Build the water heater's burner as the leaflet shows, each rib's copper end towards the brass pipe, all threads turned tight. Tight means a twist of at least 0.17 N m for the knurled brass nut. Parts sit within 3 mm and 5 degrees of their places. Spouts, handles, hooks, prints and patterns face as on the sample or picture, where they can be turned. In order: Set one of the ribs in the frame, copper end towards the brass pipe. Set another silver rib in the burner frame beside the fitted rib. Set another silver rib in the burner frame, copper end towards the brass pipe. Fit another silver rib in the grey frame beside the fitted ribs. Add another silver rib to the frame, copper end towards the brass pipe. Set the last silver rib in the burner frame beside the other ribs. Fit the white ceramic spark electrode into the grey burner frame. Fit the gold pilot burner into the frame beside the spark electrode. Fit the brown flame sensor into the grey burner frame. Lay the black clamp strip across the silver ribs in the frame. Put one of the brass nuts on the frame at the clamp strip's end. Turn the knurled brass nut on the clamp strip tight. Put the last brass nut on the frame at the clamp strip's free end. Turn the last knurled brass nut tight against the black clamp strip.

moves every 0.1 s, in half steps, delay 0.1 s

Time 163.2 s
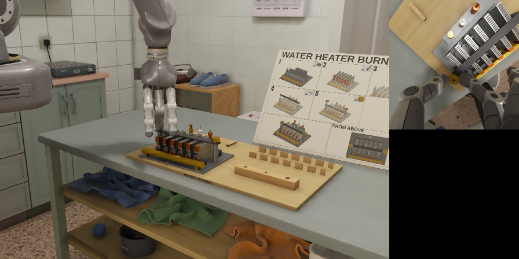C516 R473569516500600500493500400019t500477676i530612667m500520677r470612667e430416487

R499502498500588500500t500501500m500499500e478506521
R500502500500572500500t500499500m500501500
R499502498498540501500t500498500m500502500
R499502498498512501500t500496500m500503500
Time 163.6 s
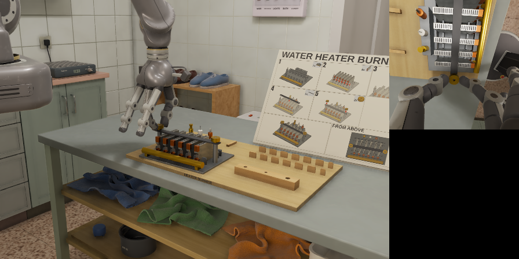C516 R473569516500600500435500424022t500476676i530612667m500521678r470612667e425417491

R500500500t500496500m500504500
hold
Rt500498500i500505496r500505496
R500500500500494500500i500509494m500502500r500508494
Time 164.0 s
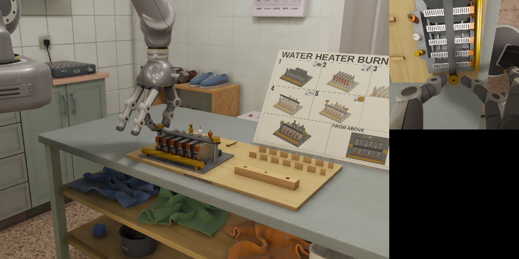C516 R473569516500600500435500424029t500472676i530612666m500525678r470612667e425417491

R500500500500466500500i500510493r500509493
R500500500500432500500i500507494r500507494
R502500499500408500500i500503497r500505496
R502500499500396500500i500503497
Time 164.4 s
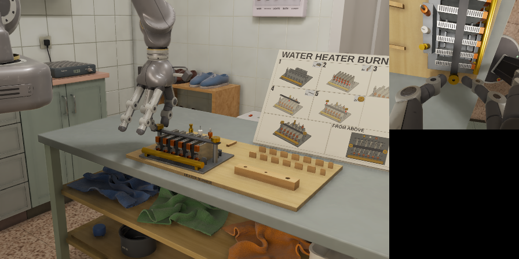C516 R473569516500600500466500406031t500472676i530621660m500526678r470622659e429416488

R502500499500390500500i500503497
R500498500501388502500i500503497e537494465
R500498500501390502500i500503497
R503500501500390500500i500503497
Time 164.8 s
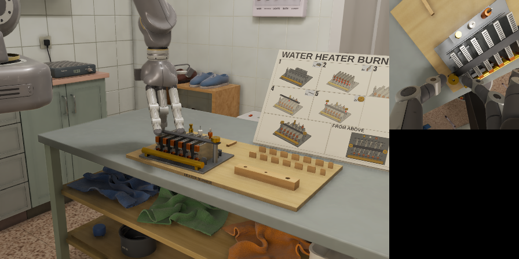C516 R473569516500600500550500413031t500472676i530619662m500526678r470624657e436415481

R501502502500390500500i500503497
R498500501501388502500i500506495
R500500500501388502500i500507494
R500500500500390500500i500508493r500500499
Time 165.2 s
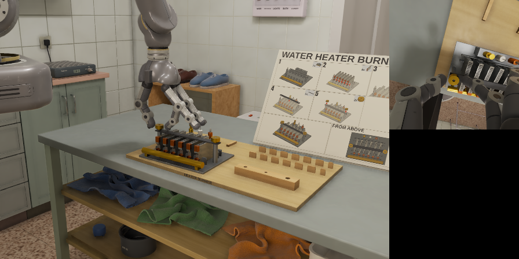C516 R473569516500600500598500482031t500472676i530620661m500526678r470624657e443416475

R498500501500390500500i500503497
R500500500500390500500r500501499e533506470
R500500500500390500500r500503497
R500500500500390500500r500503497
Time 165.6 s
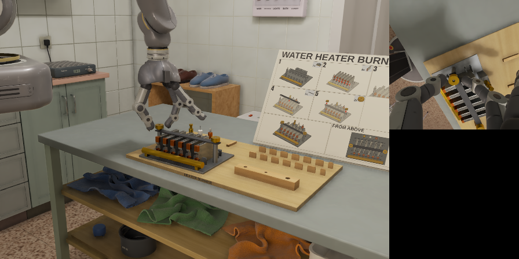C516 R473569516500600500577500564031t500472676i530624657m500526678r470621660e449417469

R498500501500390500500r500505496
R498500501498390501500r500503497
R499500498498388501500
R500500500500390500500r500504496
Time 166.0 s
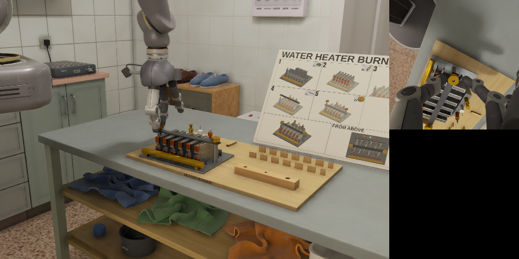C516 R473569516500600500490501599031t500472676i530624657m500526678r470621661e455419464

R499500498500392500500
R499500498500394500500t500504500m500497500r500504496
R500500500500406500500t500506500m500496500
R500500500500422500500m500496500e525514477
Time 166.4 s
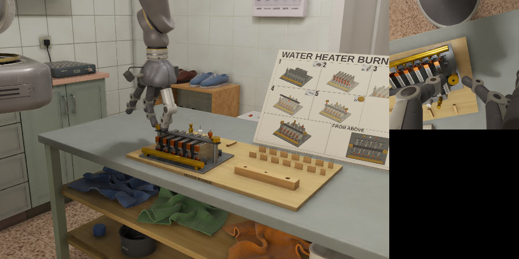C516 R473569516501600500426500568028t500473676i530624657m500525678r470621661e460421458

R500500500500452500500t500506500m500496500
Rt500500499m500496500
Rm500496500
Rt500504499i500499501m500497499r500504496
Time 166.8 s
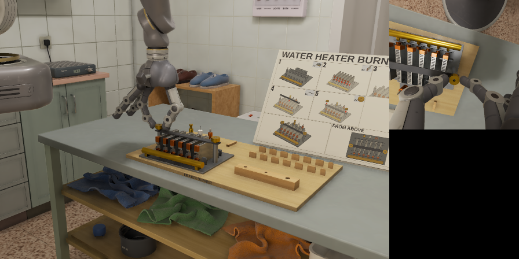C516 R473569516501600500410500543022t500476676i530624657m500521678r470619662e463422456

R500500500500504500500i500495505r500502498
R500500500500530500500t500506499i500493506m500499499r500501499
R499500503500564500500t500504499r500501499
R499500503500588500500m500498499r500501499
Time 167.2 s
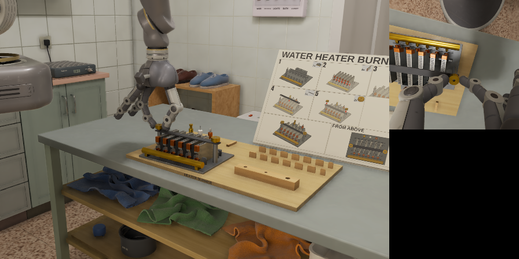C516 R473569516501600500418501558020t500477676i530619662m500521678r470617663e461421458

R498498501500600500500i500496503
R498498501501608502500r500502498
R498500501501612502500i500496502
R498500501500612500500i500497502
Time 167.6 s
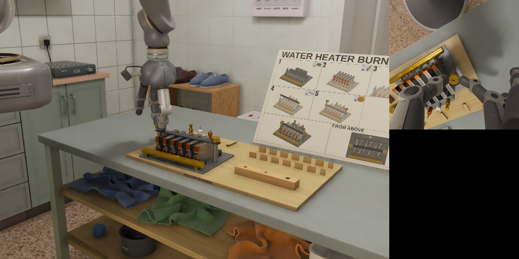C516 R473569516500600500483500599020t500477676i530615665m500521677r470614666e455419463

R499500503500612500500
R499500503500614500500
R500500500500614500500r500505496
R500500500500612500500
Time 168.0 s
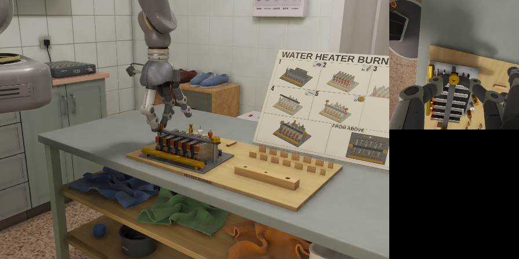C516 R473569516500600500573500568020t500477676i530613666m500521677r470613667e449417470

R501500502500612500500
R501500502500612500500
R500498500500612500500e473496522
R500498500499612498500
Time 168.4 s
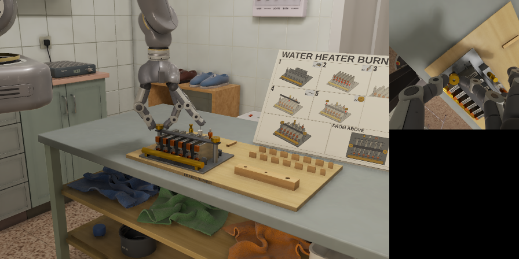C516 R473569516499600500600501500020t500477676i530613666m500521677r470614666e443416475

R500500500499614498500
R500500500502612499500
R502500499502612499500
R502500499500612500500e471502525
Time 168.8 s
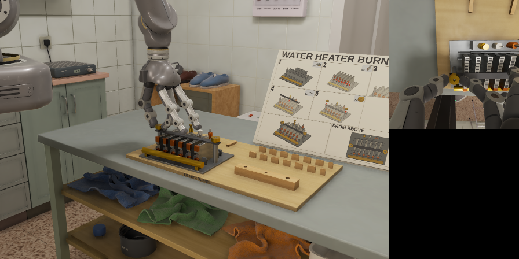C516 R473569516500600501563501423020t500478676i530613666m500521677r470614666e436415481

R500500500497610499500
R500500500499610498500
R499500498500610500500e471504525
R499500498500600500500t500501500m500499500r500501499
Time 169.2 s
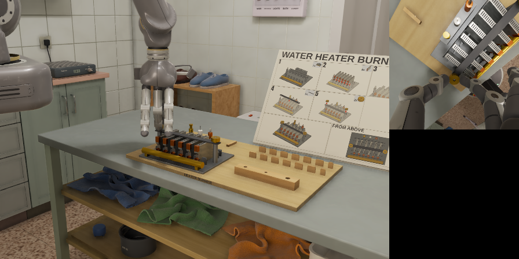C516 R473569516500600500481500402020t500478676i530613666m500521677r470614666e429416488

R500500500500582500500t500499500m500501500r500501500
R499500498500524500500t500498500m500502500r500501500
R501500497500456500500t500497500m500503500
R503500498500414500500t500496500m500504500
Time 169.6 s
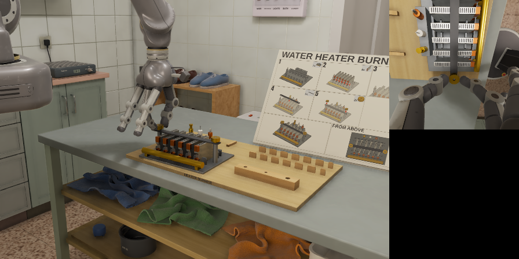C516 R473569516500600501447500415023t500476676i530613666m500522678r470615666e427417489

R500500500500396500500m500502500
R498500501500388500500t500497500i500501499r500501499e535494469
R500500500500388500500i500506496m500501500r500506495
R503498501500390500500i500509493
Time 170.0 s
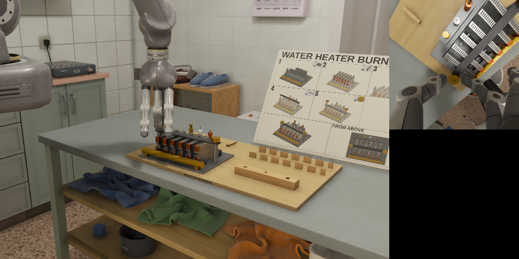C516 R473570516500600500525500403029t500472676i530613666m500525678r470614666e434416483

R501500502500388500500i500508493r500505496
R500500500500388500500i500505495r500505496
R500500500500390500500i500504497r500505496
R500500500501390502500i500503498r500505496
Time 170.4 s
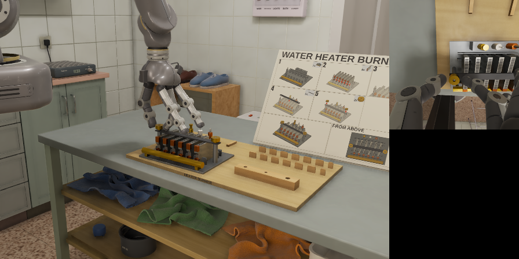C516 R473569516500600500590500457031t500472676i530622659m500526678r470618663e440415477

R500500500501390502500r500505495e536504467
R501500502500390500500r500504496
R500500500500390500500r500504496
R498500501500390500500
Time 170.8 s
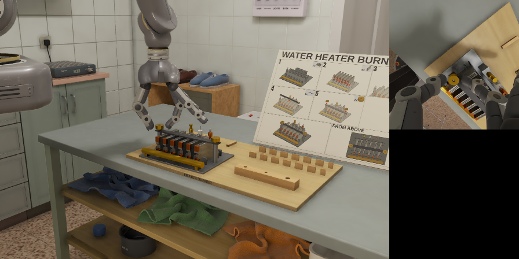C516 R473569516500600500591500542031t500472676i530625657m500526678r470620661e447416471

R500500500500390500500
R500500500498388501500
R500500500498388501500
R498500501500390500500e533512470
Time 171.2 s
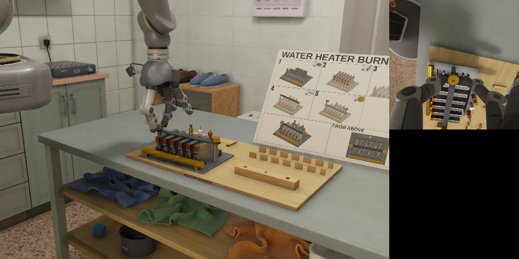C516 R473569517500600499526501596031t500472676i530625657m500526678r470621661e453418466

R497500499500390500500
R499500498500392500500
R500500500500394500500t500503499m500499500r500504496
R500500500500402500500t500506499m500496500
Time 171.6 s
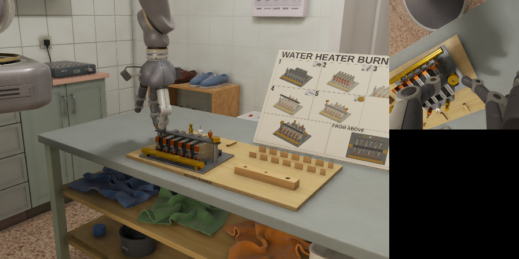C516 R473569517501600500444500583031t500472676i530625657m500526678r470621660e460421459

R499500498500416500500
R499500498500446500500t500505500m500496500
R500500500500480500500t500499500m500496500
Rt500499500m500496500
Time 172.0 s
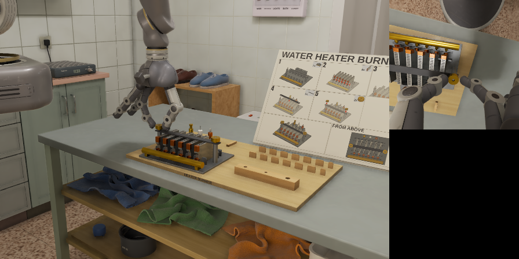C516 R473569516501600500410500543023t500476676i530625657m500522678r470620661e462422456

Rm500496501
Rm500496500
R500500500500524500500t500503499m500498499r500504496
R500500500500558500500i500497503m500498498r500502499
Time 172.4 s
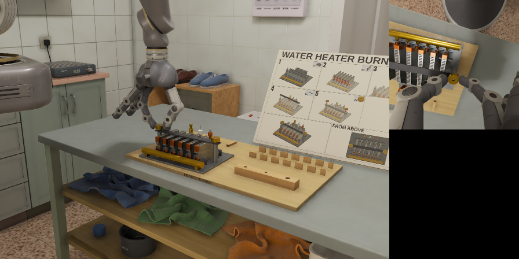C516 R473569516501600500411500546021t500474676i530625657m500519679r470620661e462422457

R503500501500584500500t500505499i500495504m500497499r500500499
R501500502500598500500t500504499i500495504r500499500
R500500500500606500500i500496503r500496503
R500500500500610500500i500495504m500496499r500495504
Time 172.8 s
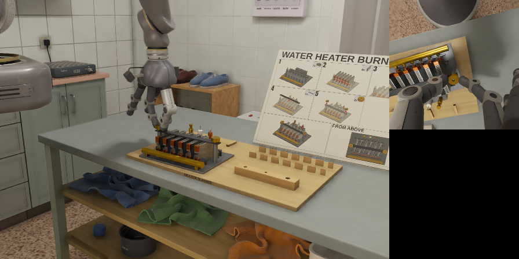C516 R473569516500600500459500591020t500476676i530620661m500519678r470619661e457419462

R500500500500612500500i500494504r500495504
R500500500500612500500e480492520
R500500500500610500500
R502500499500610500500
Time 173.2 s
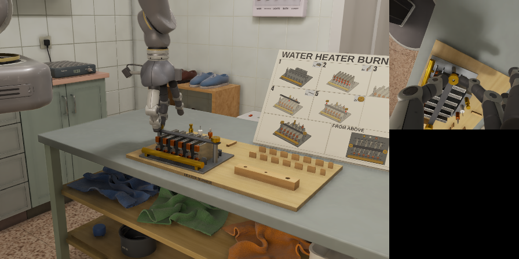C516 R473569516500600499553500585020t500476676i530613666m500519678r470614665e451417468

R500500500500612500500
R500500500500612500500
R499500498500610500500
R499500498500610500500
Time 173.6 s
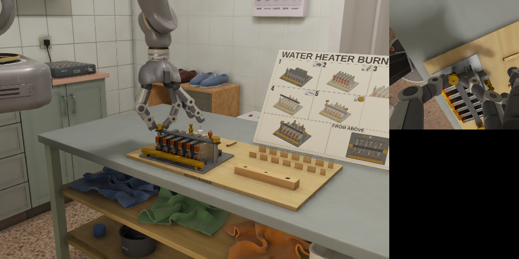C516 R473569516499600500597501524020t500476676i530613666m500519678r470614665e445416473

R499500498500612500500
R500500500499610498500
R500500500499610498500
R497500499500612500500
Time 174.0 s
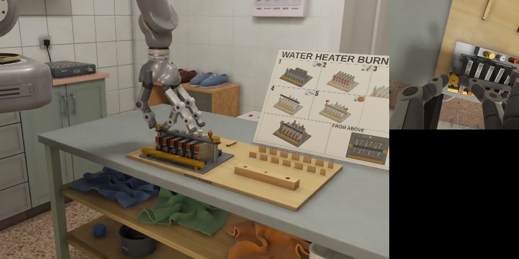C516 R473569516500600500574500433020t500476676i530613666m500519678r470614665e438416480

R497500499500610500500
R500502500500610500500e473502524
R498502501499612498500
R498500501499610498500t500502500r500499501
